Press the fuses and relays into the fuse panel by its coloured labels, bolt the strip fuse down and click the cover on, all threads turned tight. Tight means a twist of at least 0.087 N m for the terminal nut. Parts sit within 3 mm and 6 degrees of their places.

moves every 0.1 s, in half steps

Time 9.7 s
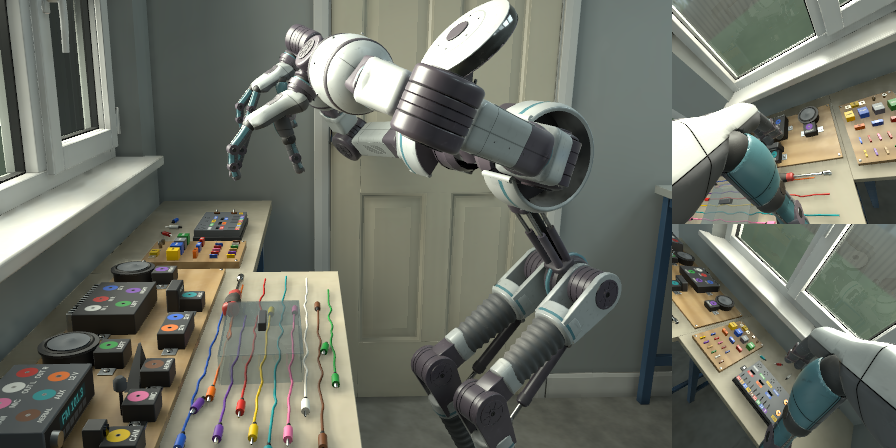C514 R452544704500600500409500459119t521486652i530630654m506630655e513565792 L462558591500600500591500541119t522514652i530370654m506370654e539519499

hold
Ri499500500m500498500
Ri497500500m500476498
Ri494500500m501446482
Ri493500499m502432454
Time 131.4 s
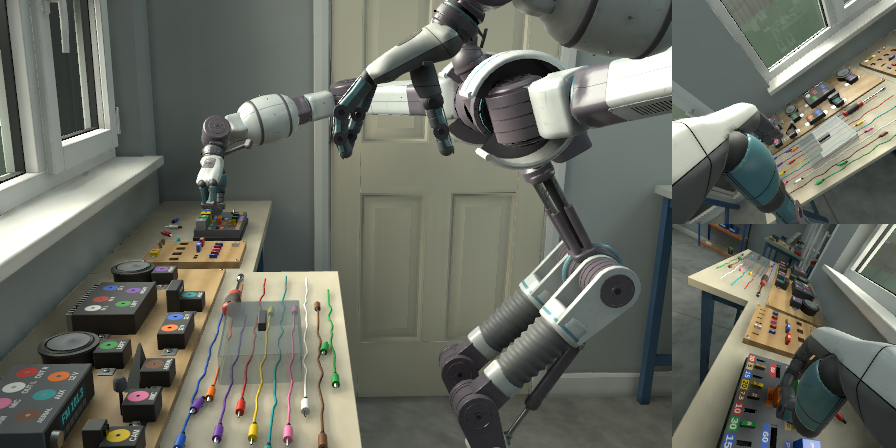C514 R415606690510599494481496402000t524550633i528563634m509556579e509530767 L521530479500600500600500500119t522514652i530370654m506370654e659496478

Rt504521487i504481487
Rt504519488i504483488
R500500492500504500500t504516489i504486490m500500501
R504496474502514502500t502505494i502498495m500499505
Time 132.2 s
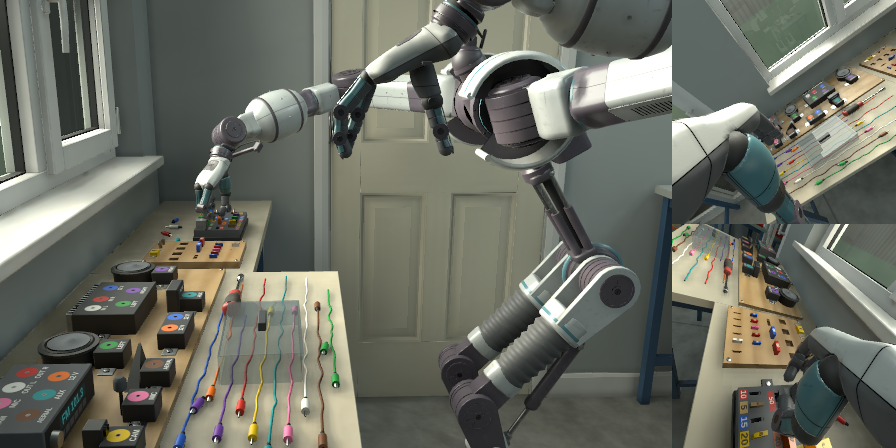C514 R417606675505600496449499414012t524535634i527581635m508555591e511524768 L521530479500600500600500500119t522514652i530370654m506370654e659496478

R510498438504538506500i500502500e485438483
R509500444504534506500t500501499i500499500e483434479
R509502448504534504500e481454479
R509498446504534504500e479480479
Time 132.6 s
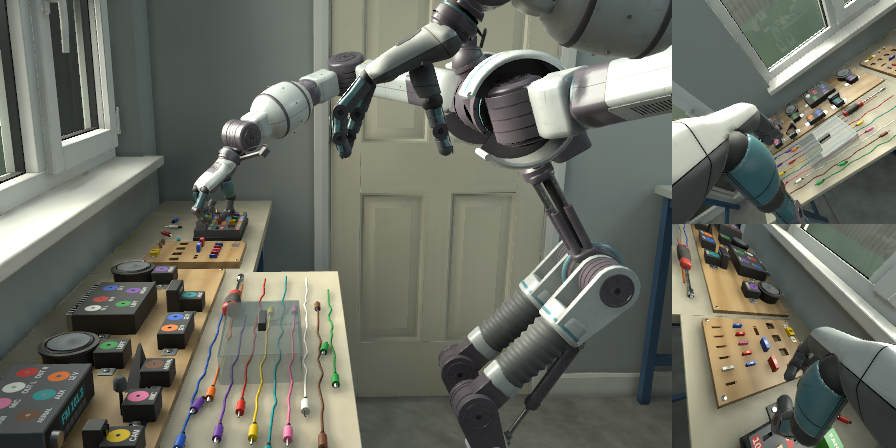C514 R419606664501600498428500430012t524535633i527581635m508555593e507511764 L521530479501600500600499500119t522514652i530370654m506370654e659496478

R511502445504534504500t500501500e479508481 Le502502500
R507500444504534504500i500499500e479528483
R508500440504538504500e472542474
R513502425506550506500t501502501i500498500e458562459
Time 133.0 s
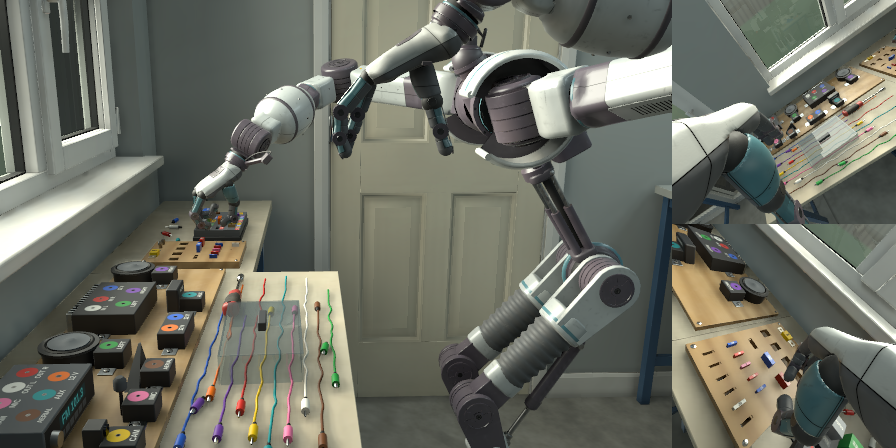C514 R421606651499600501412499453011t524536633i527580635m508555593e502516759 L521530480500600500600500500119t522514652i530370654m506370654e659496478

R512498407507560508500
R516504399507564508500t500501500
R512498401507560508500e419516381
R512510429508544504500
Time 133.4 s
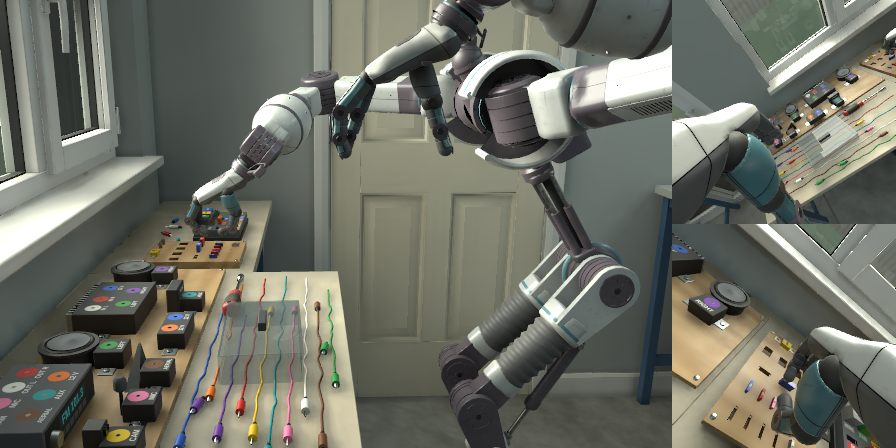C514 R424606631495600507400496494009t524537633i527579635m508555593e487525740 L521531479501600500600499500119t522514652i530370654m506370654e659496478

R506516460506526502500
R503512488
hold
hold
